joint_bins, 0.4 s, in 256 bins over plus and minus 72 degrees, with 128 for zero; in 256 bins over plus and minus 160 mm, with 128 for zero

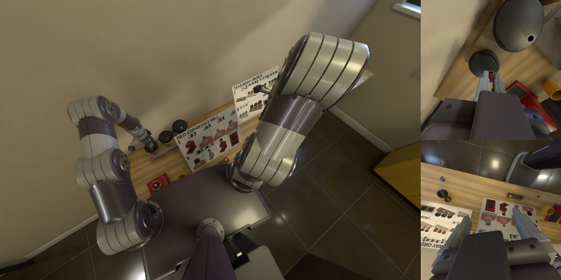R joints 50 -9 30 114 0 44 98, 241 -406 399, 0 0 -100, -53 85 0, 94. L joints -3 61 4 94 0 21 -49, 487 166 152, 0 0 -100, -79 -61 0, 12. Torso joints 879. Base. Camera 0 -27 934, 42 -18 -89, -40 -91 0

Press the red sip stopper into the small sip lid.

128 128 128 128 128 128 128 255 129 129 129 128 128 126 127 1 128 128 128 128
